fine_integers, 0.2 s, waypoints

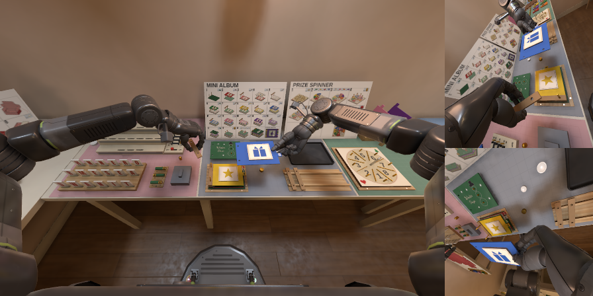R 453 -194 177, -50 86 -6, 0 -7 -100, 0, tips 15 41 124, 23 53 126, 7 53 125, -10 42 56, -22 41 51. L 469 111 172, 0 -1 -100, -50 87 -1, 14, tips 15 -32 124, 24 -60 126, 6 -61 126, -10 -43 56, -22 -42 51. Base. Head 0 47. Camera 84 3 604, 66 0 -75, 0 -100 0
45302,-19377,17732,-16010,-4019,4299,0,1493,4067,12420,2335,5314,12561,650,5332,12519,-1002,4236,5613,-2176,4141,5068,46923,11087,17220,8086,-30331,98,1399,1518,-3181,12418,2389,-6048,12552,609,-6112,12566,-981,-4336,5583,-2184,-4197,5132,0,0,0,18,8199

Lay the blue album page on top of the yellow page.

45290,-19422,17734,-16000,-4015,4295,0,1701,5654,11830,2166,4531,12206,541,4662,12132,-1052,4186,5675,-2125,4099,5152,46909,11055,17239,8085,-30339,58,0,1518,-3832,12268,2320,-5627,12419,609,-5857,12462,-1007,-4315,5615,-2148,-4202,5145,-327,1837,3,11,8194
